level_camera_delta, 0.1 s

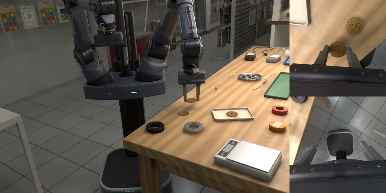R -161 258 1070, 0 100 0, -100 0 3, 110. L 168 448 1071, -1 100 0, -100 -1 6, 44. Camera 495, -3 37 93, 100 9 0

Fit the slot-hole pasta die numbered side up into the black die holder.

R500500500500500500500 L490499489500515500494
